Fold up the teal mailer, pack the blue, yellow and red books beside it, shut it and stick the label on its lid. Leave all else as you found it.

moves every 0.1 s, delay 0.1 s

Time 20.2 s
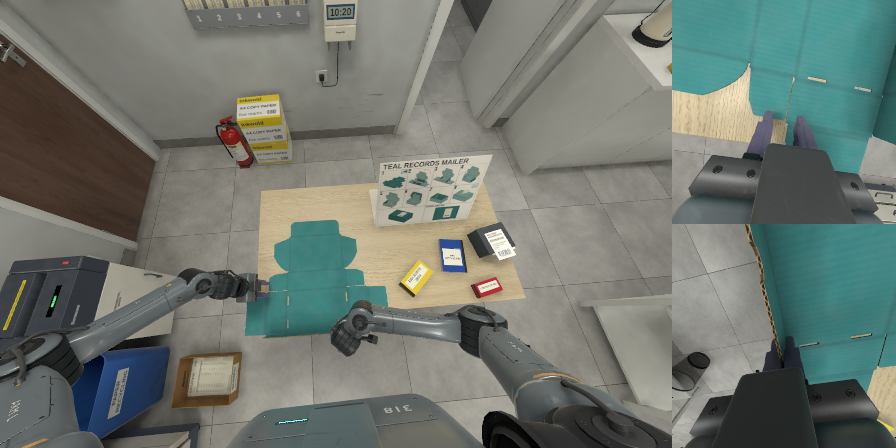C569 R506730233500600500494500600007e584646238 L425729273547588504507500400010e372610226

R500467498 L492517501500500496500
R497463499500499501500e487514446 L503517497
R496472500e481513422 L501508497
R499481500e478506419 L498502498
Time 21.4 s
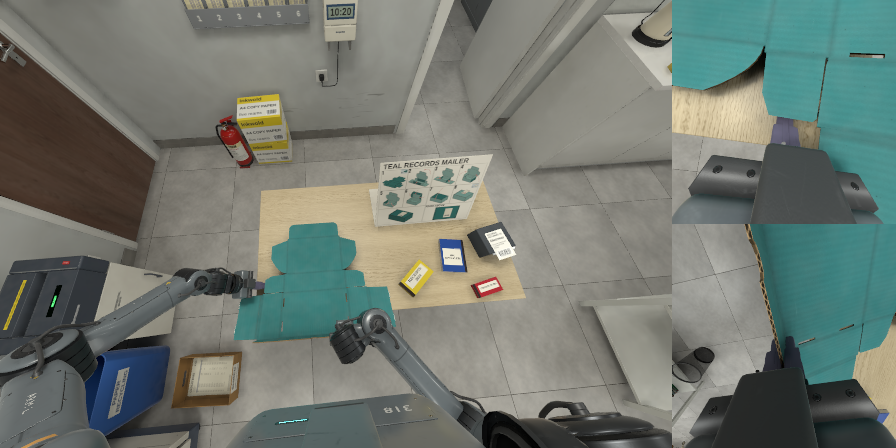C569 R506712232500600501493499600007e575651199 L430735274549587504508500400000e375615228

R501543500499500501500e540495587 L504498500
R503549500e523489571 L508494500
R503539500499500500500e508491543 L513487500
R502518501 L521478502
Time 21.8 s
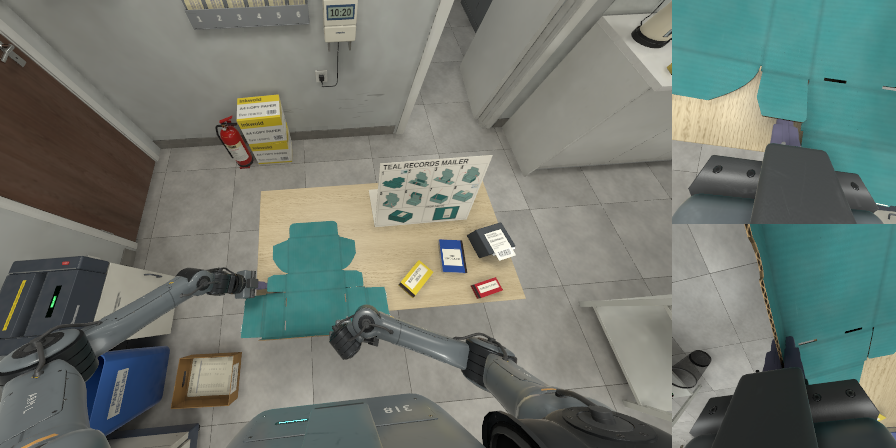C569 R506730233500600501493499600007e587648229 L433732274550587504507500400000e375614228

L528478502
L532484502
L534493503
L535502504
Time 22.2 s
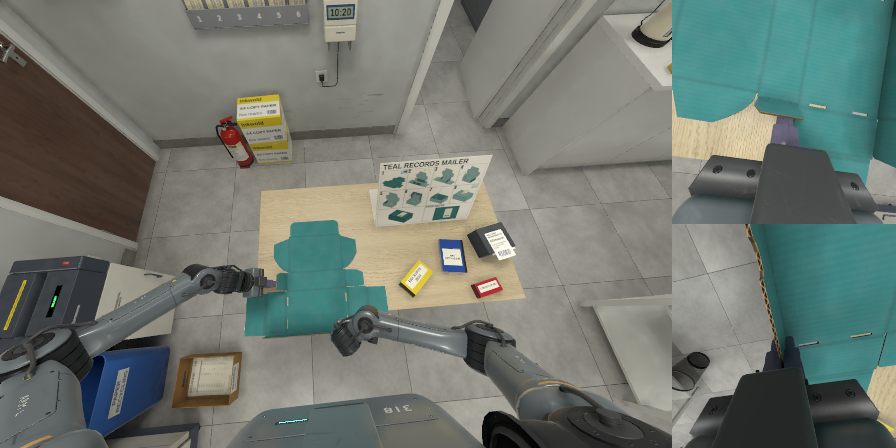C569 R506731233500600501493499600007e587648230 L447725275549587504507500400000e376615230

L533512503
L528520502
L521522501
L514518500
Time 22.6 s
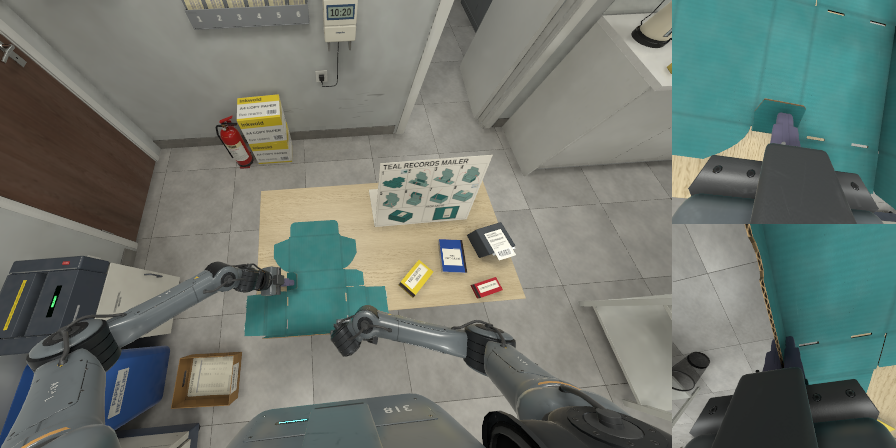C569 R506731233500600501493499600007e587648230 L458731276550587504507500400000e384622233

L507511500
L503505500
L491492499
L475475497500499500540
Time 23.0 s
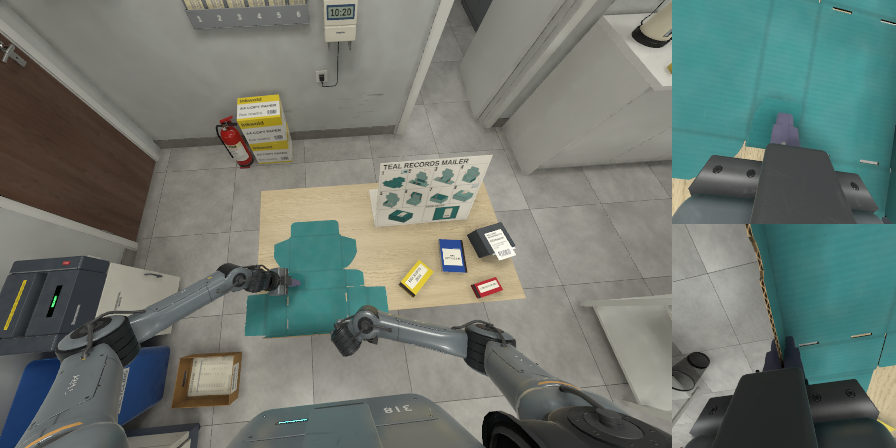C569 R507731233500600500493500600007e587648230 L460733276550587504507500400000e385623233

L460470490500499502540e467470486
L456478481500500506540
L461491468499500512540
L466503456498500519540
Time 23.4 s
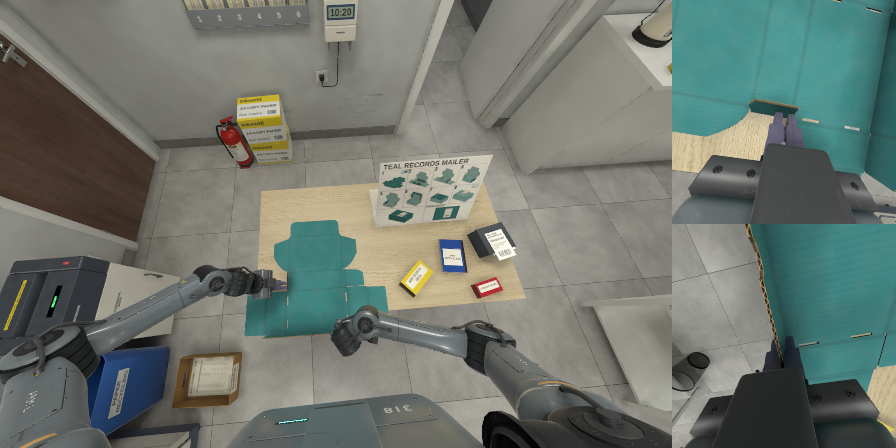C569 R506731233500600501493499600007e587648229 L444724270543590504508501400020e372611226

L470508451498501522540
L471508450498500522528
L474508449498500520500
L481508447498500516500
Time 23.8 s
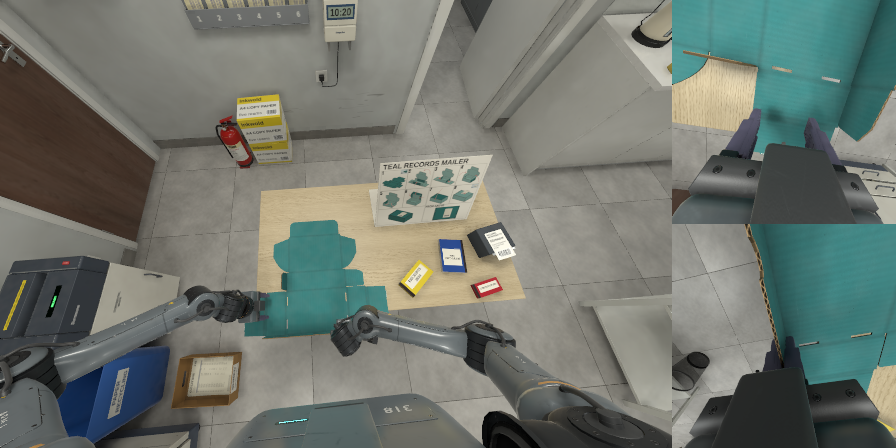C569 R506731233500600501493499600007e587648230 L429727246510600501508500400070e369609219

L490508446499500510500
L498507445500500505500e496499483
L502507444
L504507445
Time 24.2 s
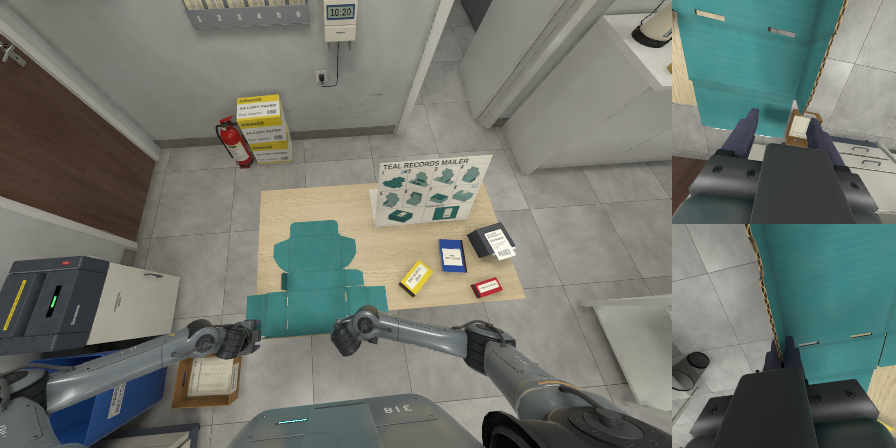C569 R506731233500600501493499600007e587648229 L427730222500600500508500400070e367609211

L515505461
L530502487
L531501514
L517500533
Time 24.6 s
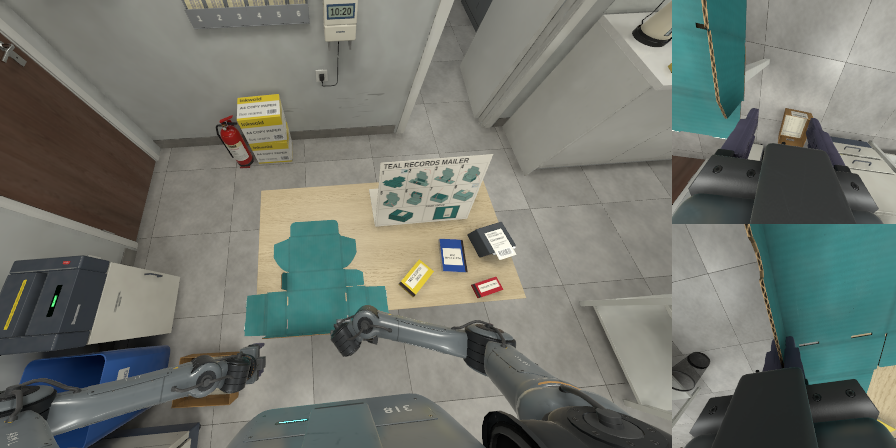C569 R506731233500600500493500600007e587648230 L436731212500600500508500400070e371615210

L511500540
L517500535
L528500527e519518520
L533500521e522520520
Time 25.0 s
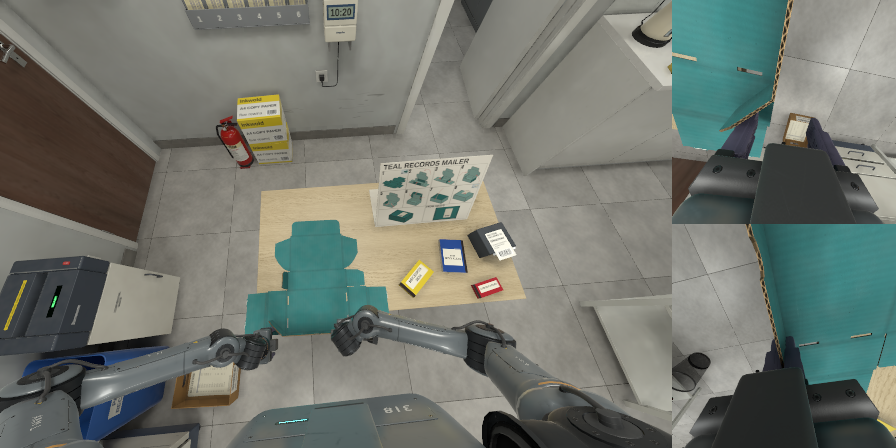C569 R506731233500600501494499600007e587648229 L445732229500600500508500400070e377622217

L534499512
L534500500499500500460
L530500495500500500460
L523500497500500500460
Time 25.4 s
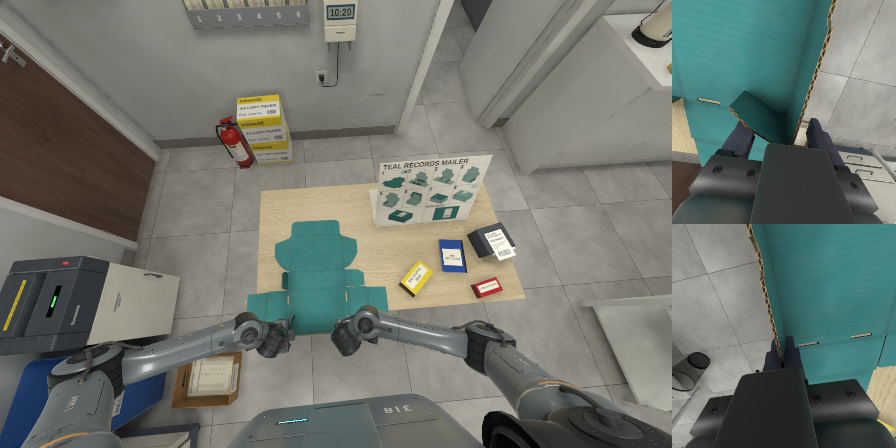C569 R507731233500600501494499600007e587648230 L459732231500600500508500400069e386630221

L513500499
L505500500500500500460
L501500499500501500460
hold
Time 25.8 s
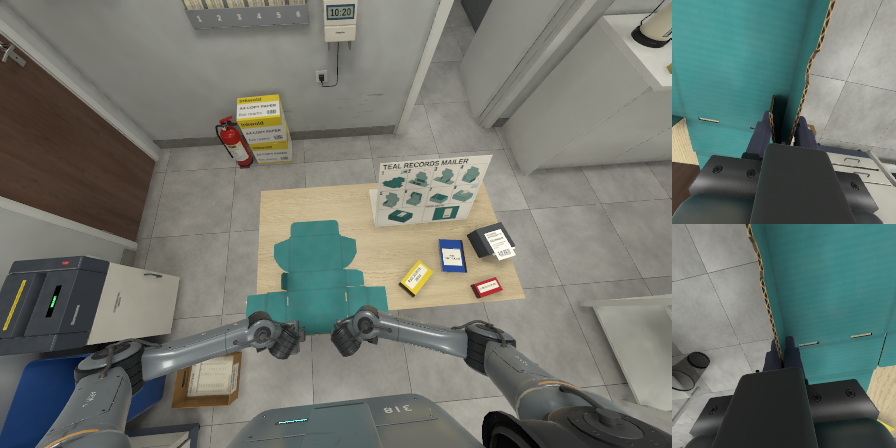C569 R507731233500600500493500600007e587648230 L463732230500600500508500400030e389632221

L500500500500500500500
hold
hold
hold
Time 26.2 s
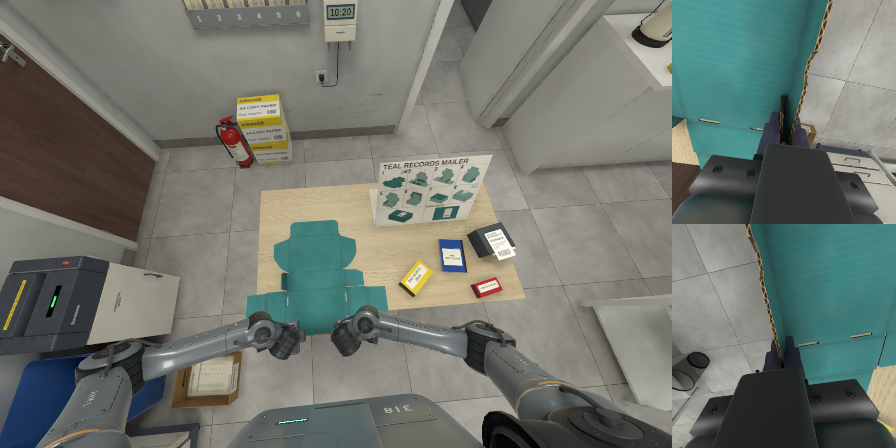C569 R506731233500600500493500600007e587648229 L463732230500600500508500400014e389632221

hold
hold
R500501500500500500519
hold
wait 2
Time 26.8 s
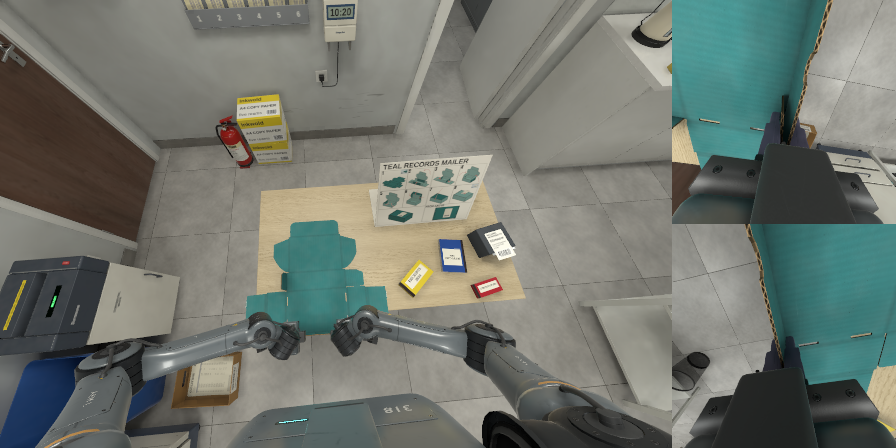C569 R506731233500600500493500600013e587648230 L463732230500600501508501400014e389632221

hold
hold
R504498500
R522492501
